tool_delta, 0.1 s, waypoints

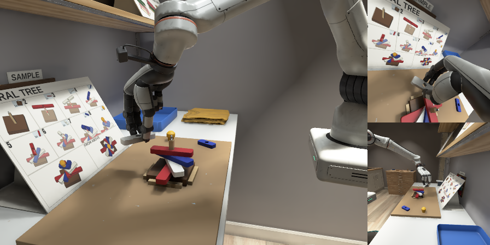R -113 209 630, -1 100 -1, -58 0 81, 21, tips 21 45 176, 34 87 178, 9 88 178, -14 60 80, -31 59 72. Base. Camera 354, 0 28 96, 100 0 0

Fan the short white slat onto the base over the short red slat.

R471480477500498519486t504539484i496480493m499482492r499502499l500500500 B500500500
